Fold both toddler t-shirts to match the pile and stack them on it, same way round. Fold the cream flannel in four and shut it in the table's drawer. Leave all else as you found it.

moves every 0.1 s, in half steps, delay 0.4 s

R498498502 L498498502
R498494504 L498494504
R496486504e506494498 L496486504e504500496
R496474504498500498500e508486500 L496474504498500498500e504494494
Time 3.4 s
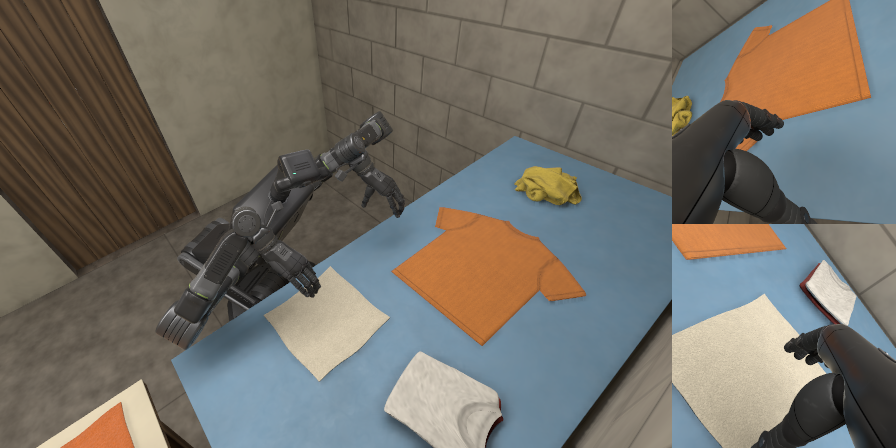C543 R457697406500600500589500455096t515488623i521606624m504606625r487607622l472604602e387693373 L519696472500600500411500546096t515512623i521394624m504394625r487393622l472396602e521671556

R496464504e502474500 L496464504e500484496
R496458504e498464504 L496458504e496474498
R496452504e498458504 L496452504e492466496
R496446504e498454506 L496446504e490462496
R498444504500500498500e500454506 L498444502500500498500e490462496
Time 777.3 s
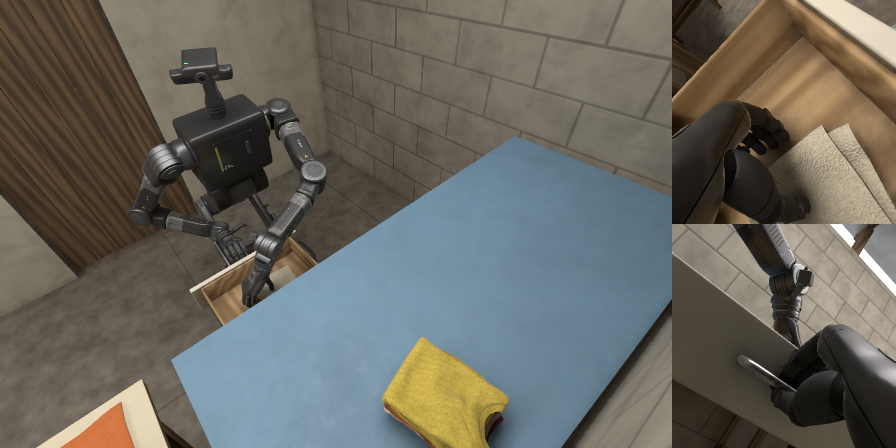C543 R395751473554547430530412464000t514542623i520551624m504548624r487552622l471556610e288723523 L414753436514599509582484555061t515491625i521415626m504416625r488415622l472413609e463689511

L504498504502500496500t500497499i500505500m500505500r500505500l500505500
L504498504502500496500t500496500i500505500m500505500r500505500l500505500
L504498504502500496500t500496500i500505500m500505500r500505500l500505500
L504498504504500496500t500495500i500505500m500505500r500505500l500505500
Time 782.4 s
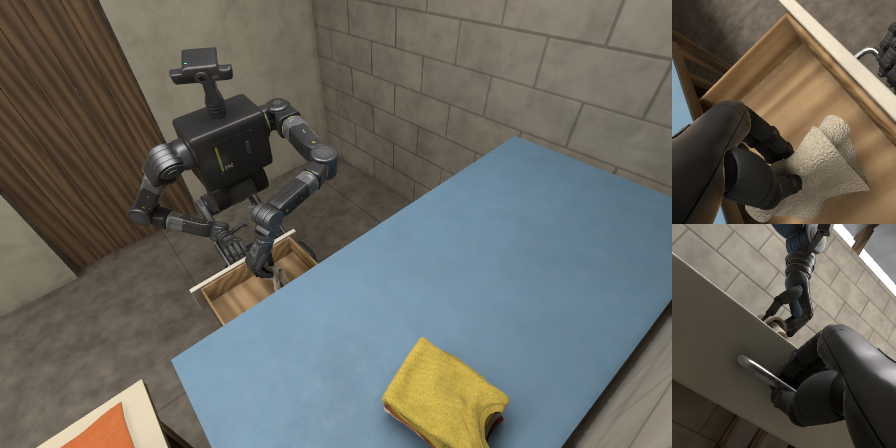C543 R395751473554547430530412464000t514542623i520551624m504548624r487552622l471556610e288723523 L423729445522596516579472555007t515469625i522447626m504447627r487453622l472451609e475675513

hold
Rt502524489
hold
hold
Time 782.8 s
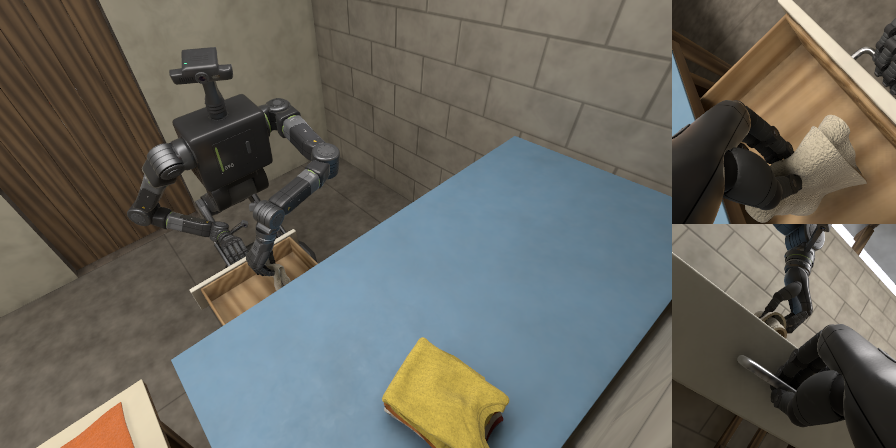C543 R395751473554547430530412464000t514542623i520551624m504548624r487552622l471556610e288723523 L424728445522596516578472555007t515469625i522447626m504447627r487453622l472451609e475675513

hold
hold
hold
hold
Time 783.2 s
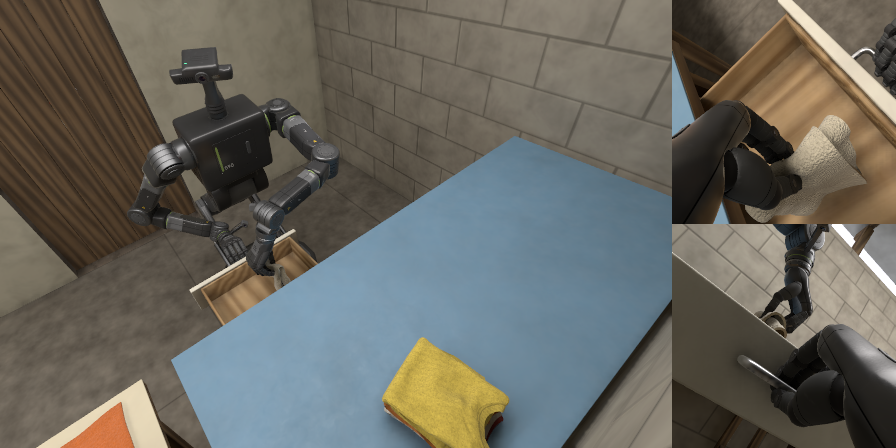C543 R395751473554547430530412464000t514542623i520551624m504548624r487552622l471556610e288723523 L424728445522596516578472555007t515469625i522447626m504447627r487453622l472451609e475675513

hold
hold
hold
L502484502
L502470504
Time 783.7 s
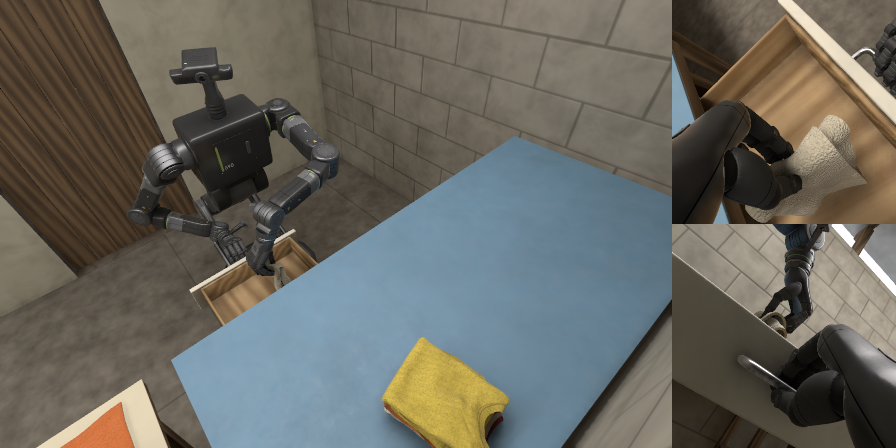C543 R395751473554547430530412464000t514542623i520551624m504548624r487552622l471556610e288723523 L424728445522596516578472555007t515469625i522447626m504447627r487453622l472451609e475675513

L504456506498500502500
L508452510e514472506
L512446514
L514444516
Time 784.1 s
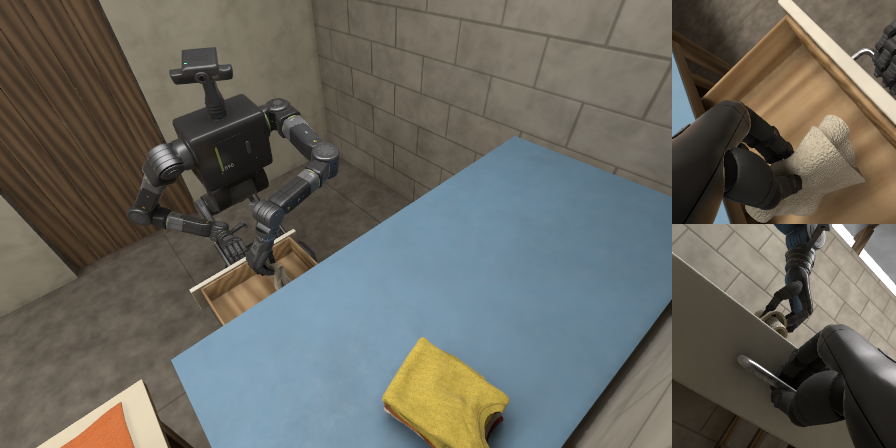C543 R395751473554547430530412464000t514542623i520551624m504548624r487552622l471556610e288723523 L424725445522596516579472555007t515469625i522447626m504447627r487453622l472451609e476674513

Rr501497499 L517444517498500502500
L521446519
L527452523500498502500
L529456527500498502500
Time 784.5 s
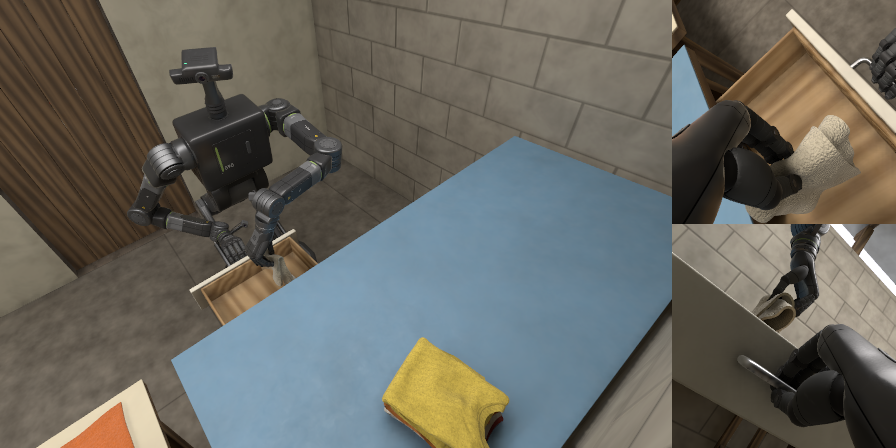C543 R395751473554547430530412464000t514542623i520551624m504548624r487552622l471556610e288723523 L426715448521596516579474556007t515469625i522447626m504447627r487453622l472451609e479668515

L533462529
L533466531
L531474527500500500500e527484527
L525480521
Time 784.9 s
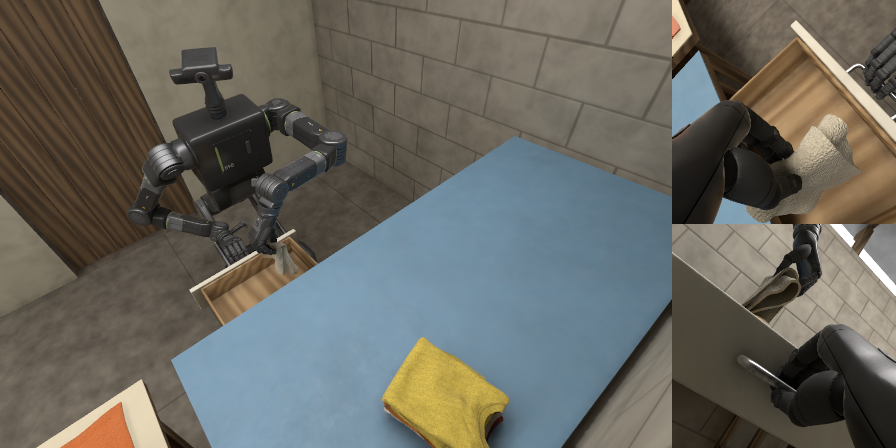C543 R395751473554547430530412464000t514542623i520551624m504548624r488552622l471556610e288723523 L431705452520597515579475557007t514469625i522447626m504447627r487453622l472451609e484664519

L514488514
L506496508500500502500
hold
hold
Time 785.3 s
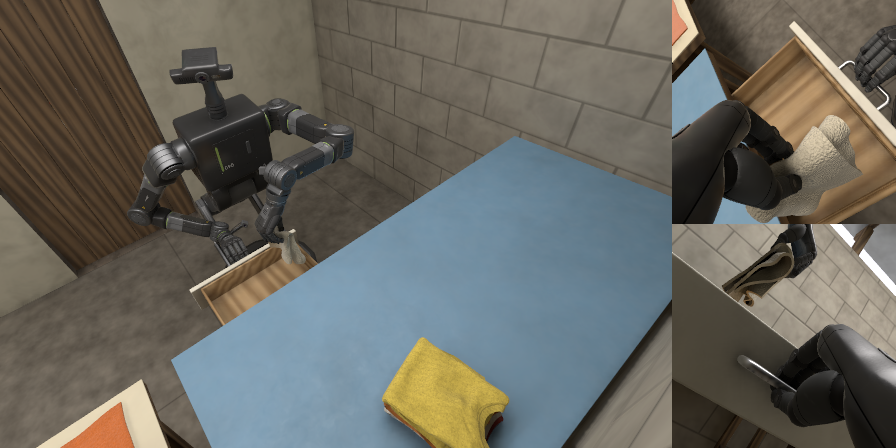C543 R395751473554547430530412464000t514542623i520551624m504548624r488552622l471556610e288723523 L436701456520597514578475557007t514469625i522447626m504447627r487453622l472451609e489662524

hold
hold
Rt503524489
hold
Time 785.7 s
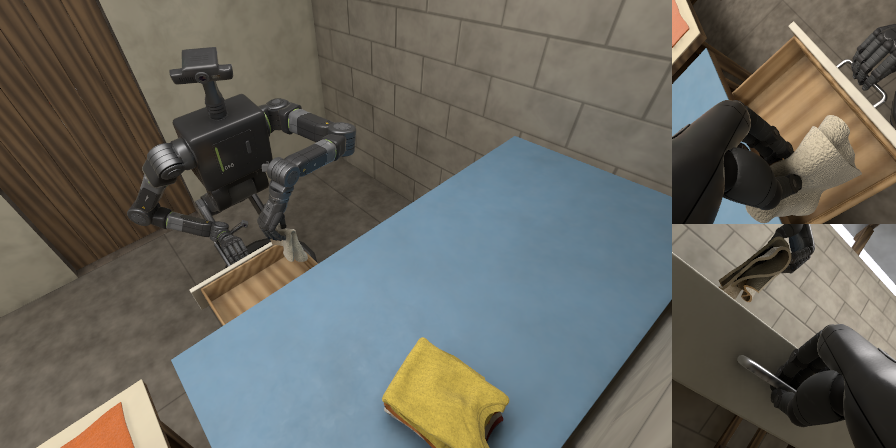C543 R395751473554547430530412464000t514542623i520551624m504548624r488552622l471556610e288723523 L437701457519597514579476557007t514469625i522447626m504447627r487453622l472451609e490662525

hold
hold
hold
hold
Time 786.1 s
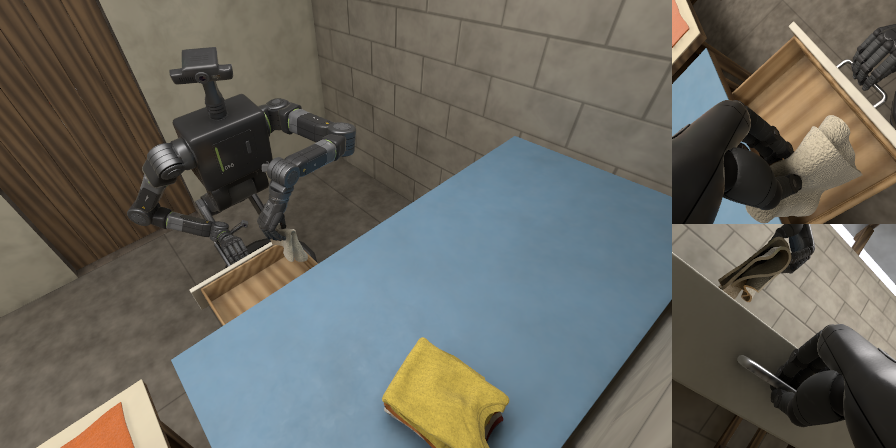C543 R395751473554547430530412464000t514542623i520551624m504548624r488552622l471556610e288723523 L437701457519597514579476557007t514469625i522447626m504447627r487453622l472451609e490662525

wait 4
L504498504
L510498508
L514498512
L514498514
L514498514
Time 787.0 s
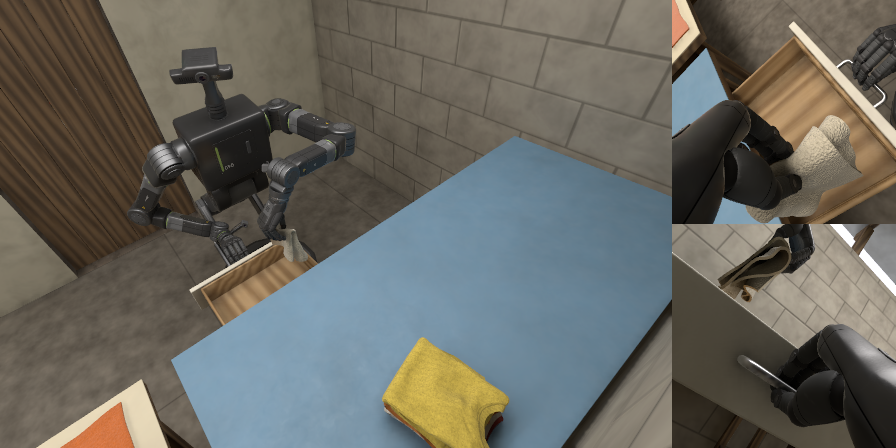C543 R395751473554547430530412464000t514542623i520551624m504548624r488552622l471556610e288723523 L437701457519597514579476557007t514469625i522447626m504447627r487453622l472451609e490662525

L514498514
L516498515
L518498515
L518500515
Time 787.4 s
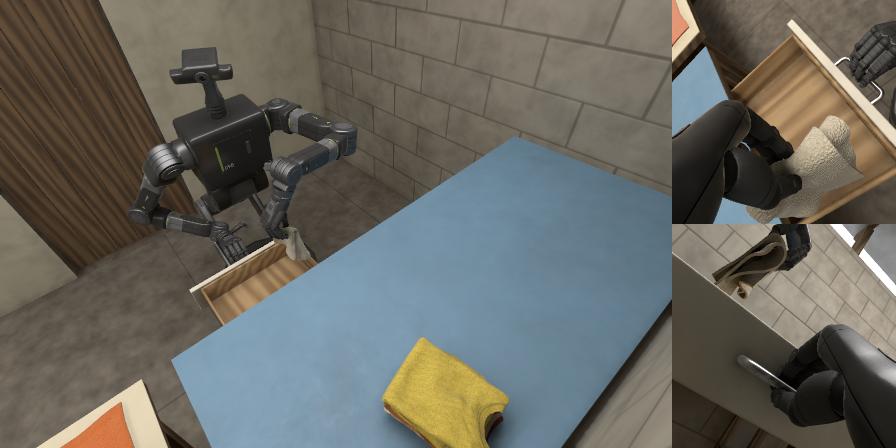C543 R395751473554547430530412464000t514542623i520551624m504548624r488552622l471556610e288723523 L439701459519597514579476557007t514469625i522447626m504447627r487453622l472451609e492662527

L518500515
L521500517
L521498517
L521500517
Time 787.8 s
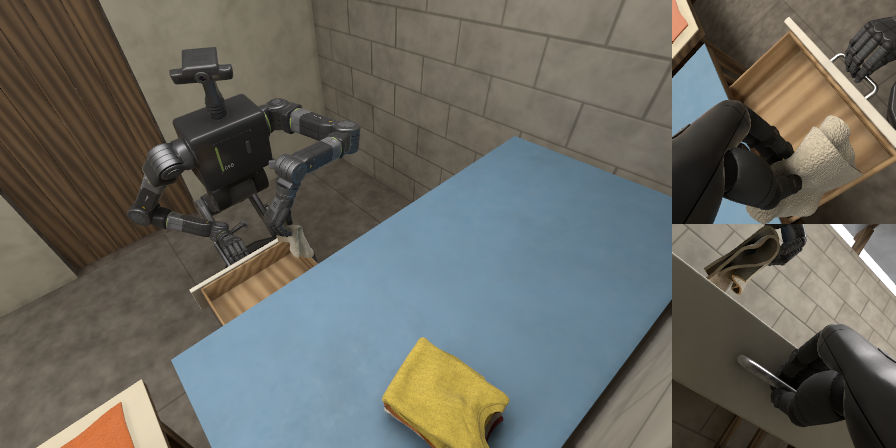C543 R395751473554547430530412464000t514542623i520551624m504548624r488552622l471556610e288723523 L442701462519597514579476557007t514469625i522447626m504447627r487453622l472451609e495663531

Rl503494498 L521500517
L523500519
L521500519
Rl502495498 L523500519
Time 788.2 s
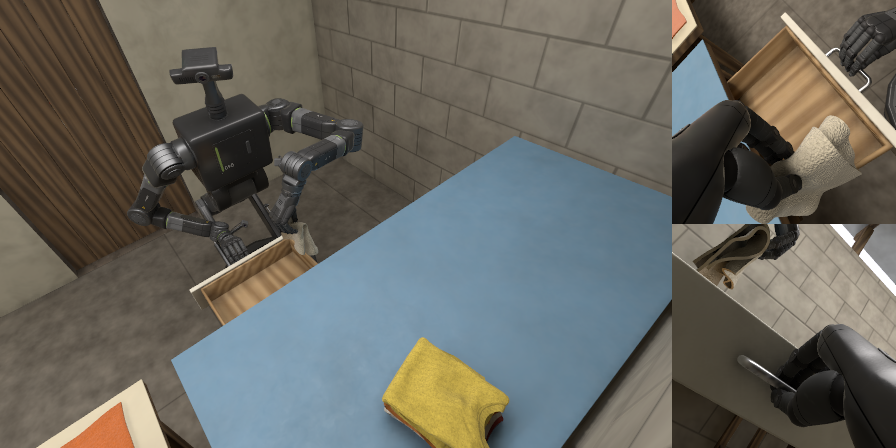C543 R395751473554547430530412464000t514542623i520551624m504548624r488552622l471556610e288723522 L446701465519597514579476557007t514469625i522447626m504447627r487453622l472451609e497663534

L523502517e513496522
L523502519
L523504519
L527508521
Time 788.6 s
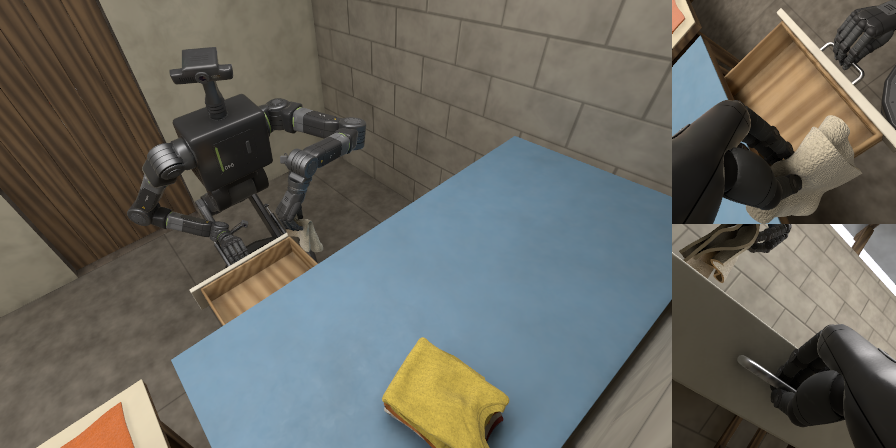C543 R395751473554547430530412464000t514542623i520551624m504548624r488552622l472556610e288723522 L451701469519597514579476557007t514469625i522447626m504447627r487453622l472451609e500664538

L529514523500500498500
L529518523
L527520521
L523522519
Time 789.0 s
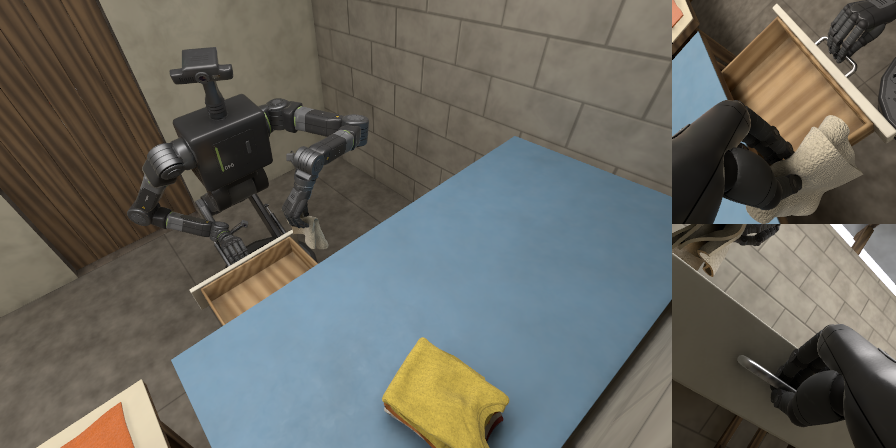C543 R395751473554547430530412464000t514542623i520551624m504548624r488552622l472556610e288723522 L455702472519597514579476557007t514469625i522447626m504447627r487453622l472451609e503664543

L518526515
L512528510
L506528506
L502532502
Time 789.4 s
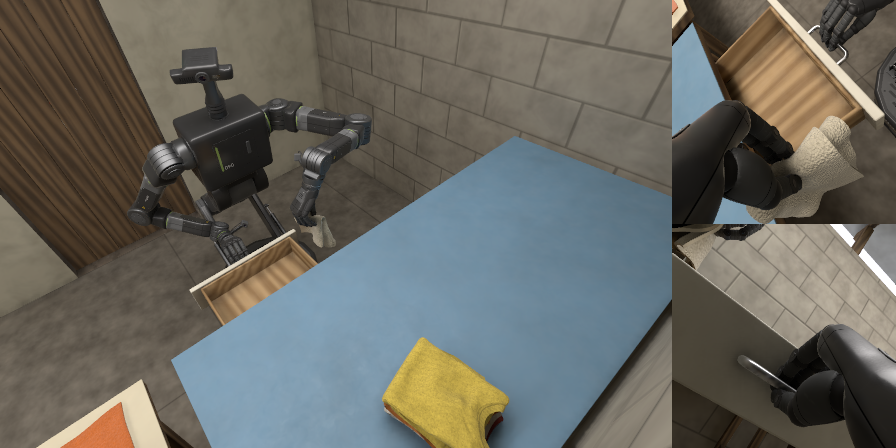C543 R395751473554547430530412464000t514542623i520551624m504548624r488552622l472556610e288723522 L461706476520597514578475557007t514469625i522447626m504447627r487453622l472451609e505667549

L498538500502500498500
L498542498
L496542496
L496538496500500498500
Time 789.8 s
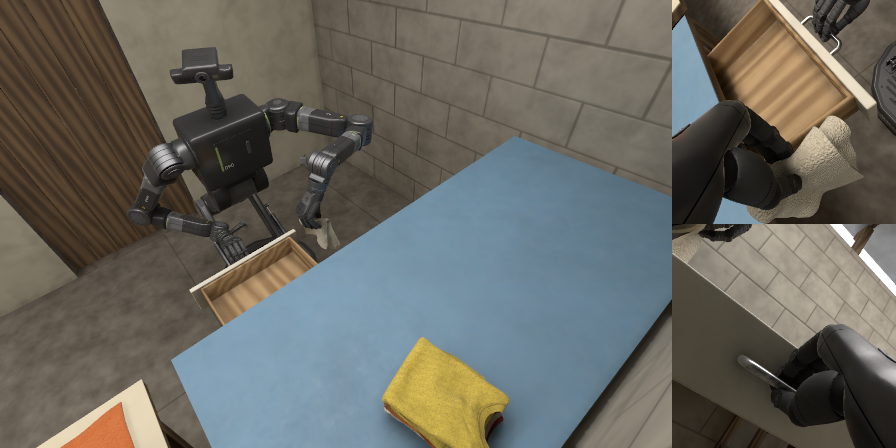C543 R395751473554547430530412464000t514542623i520551624m504548624r488552622l472556610e288723522 L463712478520597514578475557007t514469625i522447626m504447627r487453622l472451609e506670551

L494534496e496508494
L492524494502500496500
L488516490
L482512487
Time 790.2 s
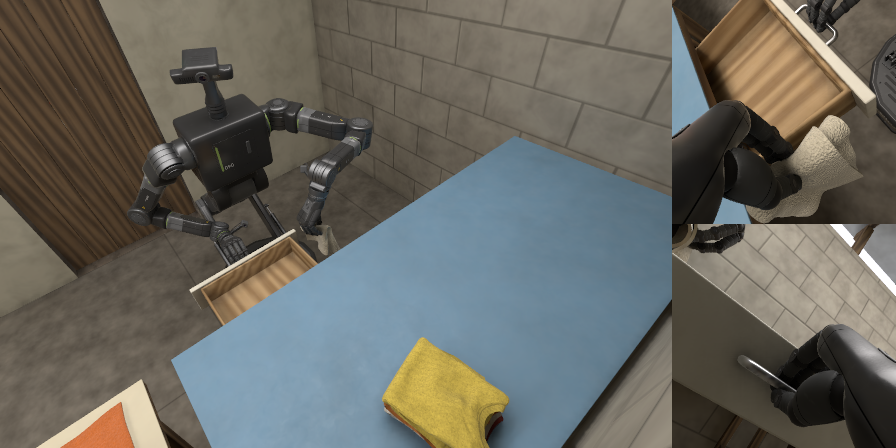C543 R395751473554547430530412464000t514542623i520551624m504548624r488552622l472556610e288723522 L462720477521597515578474557007t514469625i522447626m504447627r487453622l472451609e505674551

L477508483500500498500
Rt504524489 L484504487
hold
hold
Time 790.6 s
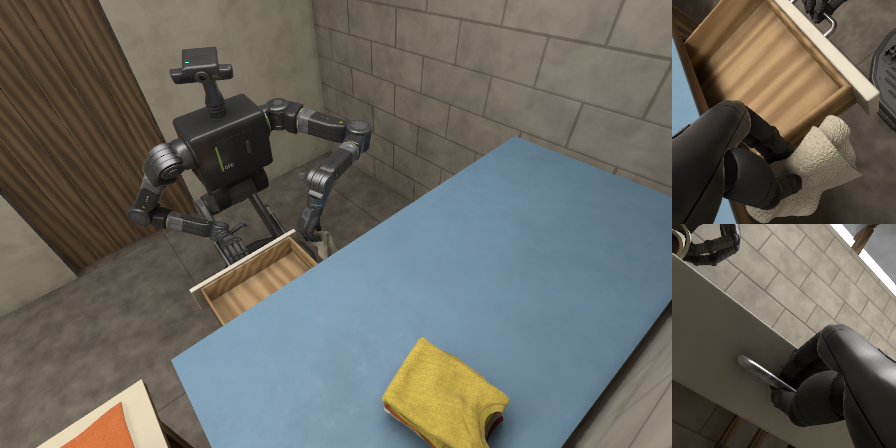C543 R395751473554547430530412464000t514542623i520551624m504548624r488552622l472556610e288723522 L460726475523596516578472556007t514469625i522447626m504447627r487453622l472451609e503675548

hold
L486502490502500500500
L471506479
L461508473502500498500
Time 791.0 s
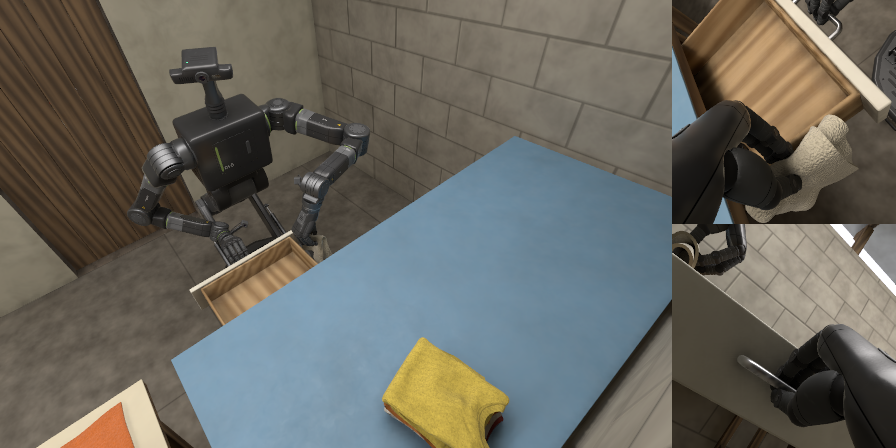C543 R395751473554547430530412464000t515542623i520551624m504548624r488552622l472556610e288723522 L458726473524596516577471556007t514469625i522447626m504447627r487453622l472451609e502675545

L465508473
L467510475500500498500
L471512477500500498500
L471514479502500498500
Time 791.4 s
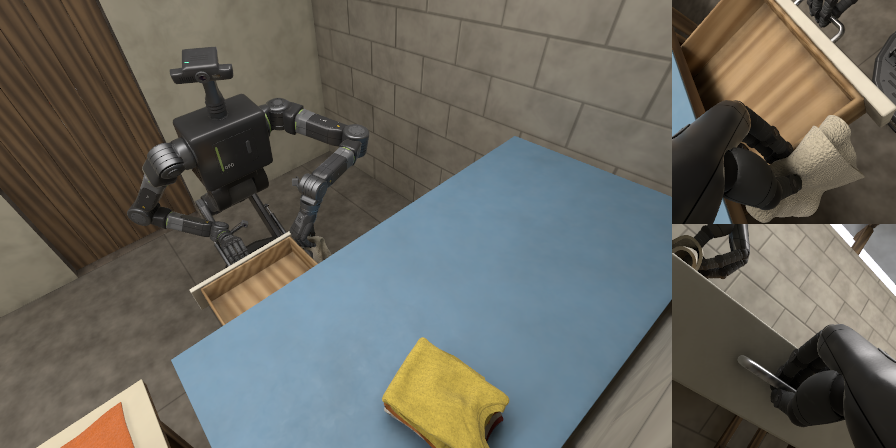C543 R395751473554547430530412464000t515542623i520551624m504548624r488552622l472556610e288723522 L454727471524596517577470556007t514469625i522447626m504447627r487453622l472451609e499676540

L473516479
L475518481
L477520481
L475520483500500498500e479506475
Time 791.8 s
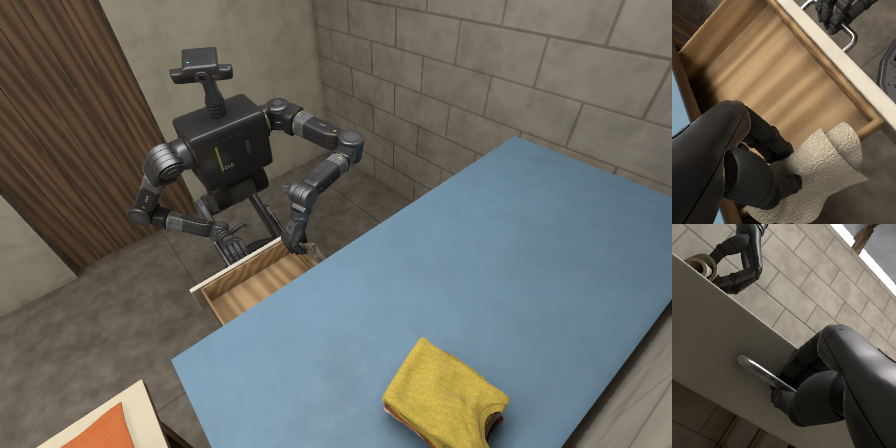C543 R395751473554547430530412464000t515542623i520551624m504548624r488552622l472556610e288723522 L448730466526595518577469556007t514469625i522447626m504447627r487453622l472451609e495677534

Rl502496499 L475522481e479502475
L477520483
L480520485
Rl502495498 L480522485500500500500
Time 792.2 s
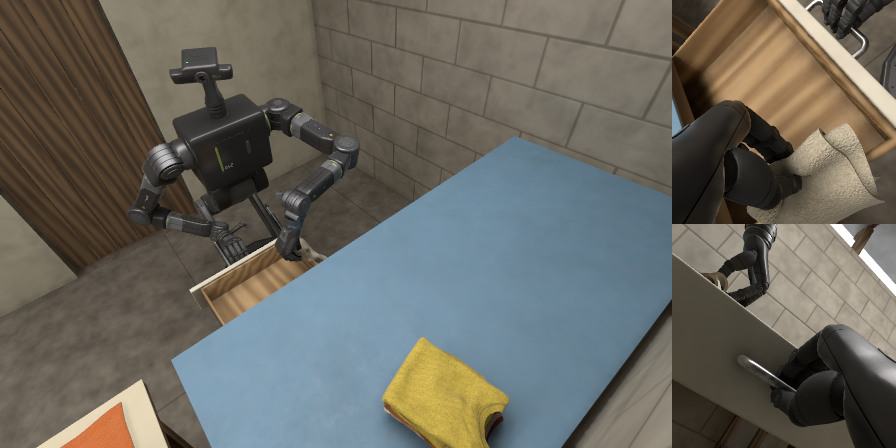C543 R395751473554547430530412464000t515542623i520551624m504548624r488552622l472556610e288723522 L443733462526595519577468556007t514469625i522447626m504447627r487453622l472451609e491679529

L482522485
L480522485500500498500
Rl502496499 L482520485
Rr500496498 L480518485
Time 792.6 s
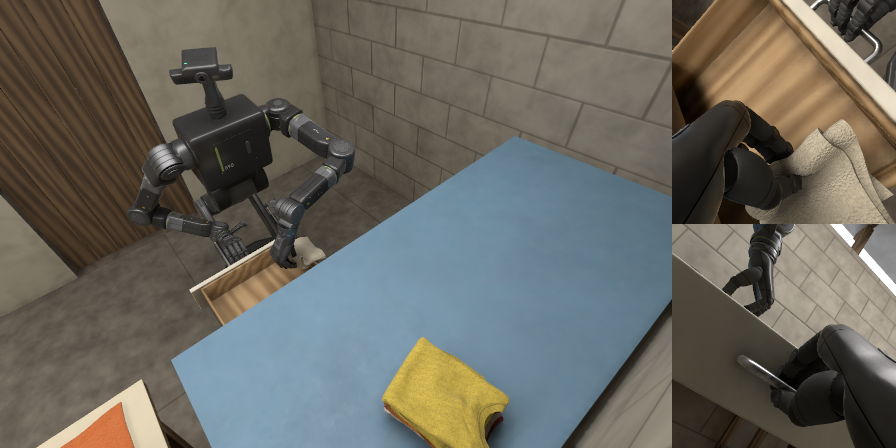C543 R395751473554547430530412464000t515542623i520551624m504548624r488552622l472556610e288723523 L438738458527594519576467556007t514469625i522447626m504447627r487453622l472451609e487680525

L482516485
L480516485
L480514485498500502500
L480512485
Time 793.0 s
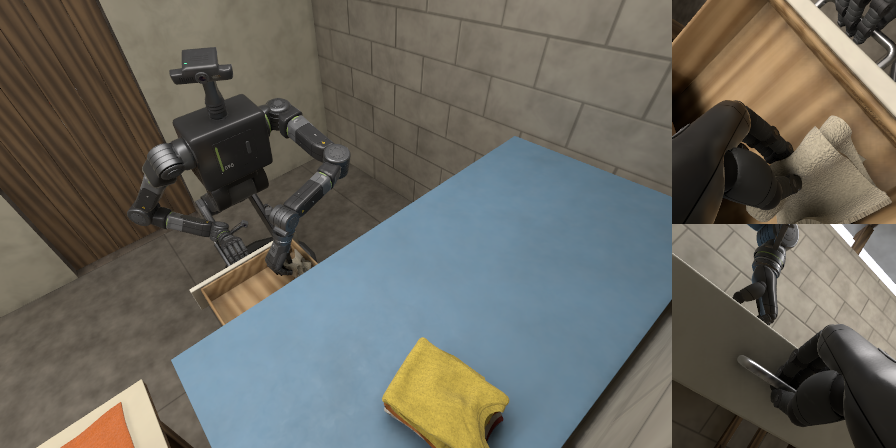C543 R395751473554547430530412464000t515542623i520551624m504548624r487552622l472556610e288723523 L434743455528594520576466555007t514469625i522447626m504447627r487453622l472451609e482683521

Rl501496498 L484510485
L482510485
L482510485
L480508487498500502500
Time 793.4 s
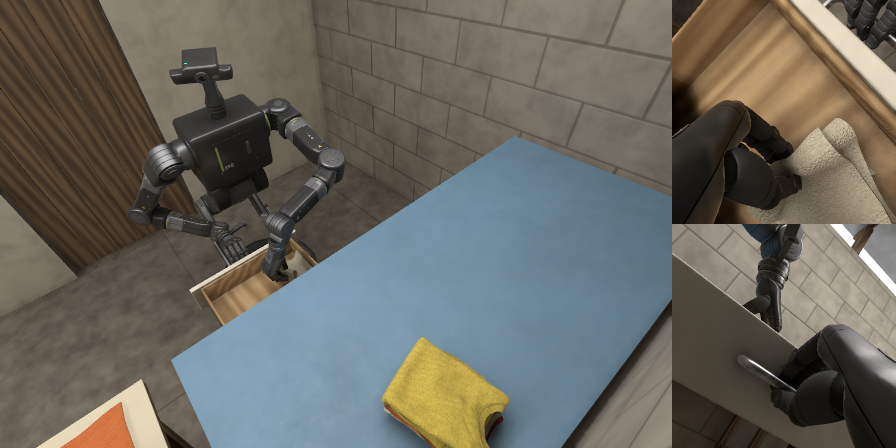C543 R395751473554547430530412464000t515542623i520551624m504548624r487551622l472556610e288723522 L430746452527594519576467556007t514469625i522447626m504447627r487453622l472451609e478685518

Rl502497499 L484506487
L484504487
Rl501497499 L484504487
L484504487
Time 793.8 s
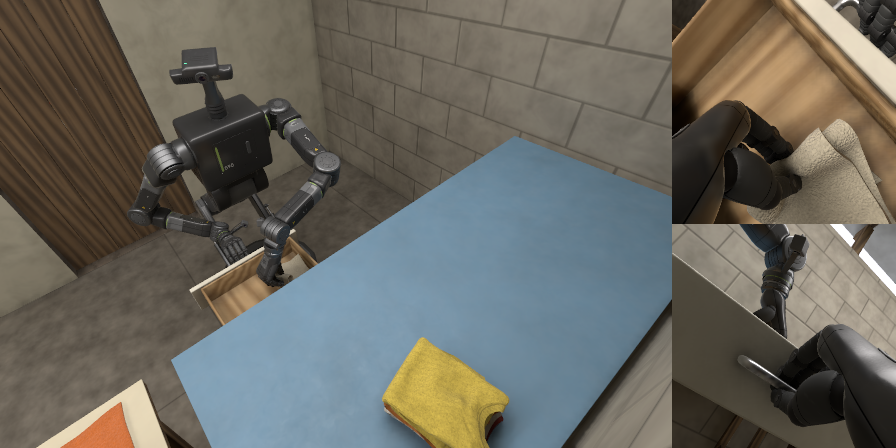C543 R395751473554547430530412464000t515542623i520551624m504548624r487551622l472556609e288723522 L426748448527594519576467556007t514469625i522447626m504447627r487453622l472451609e473686515

Rl501497499 L486504486
L488502488
L488502488498500502500
L488502490
